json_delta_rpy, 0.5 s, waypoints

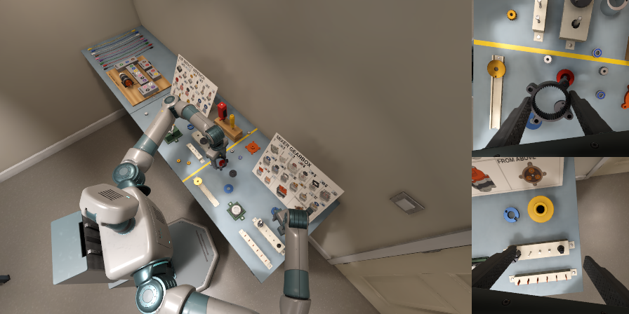R 603 -240 153, 0 0 -100, 0 -100 0, 128. L 492 238 117, 0 0 -100, 85 52 0, 72. Base. Camera 345 -317 1173, 20 45 -87, 91 -42 -1

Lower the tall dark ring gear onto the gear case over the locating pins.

{"right": {"position": {"x": -0.4, "y": 0.7, "z": -0.1}, "rotation": {"roll": -0.1, "pitch": -0.1, "yaw": 0.0}}, "left": {"position": {"x": -95.1, "y": 189.3, "z": 26.6}, "rotation": {"roll": 0.2, "pitch": 0.2, "yaw": 13.9}, "grip": 0.48}}
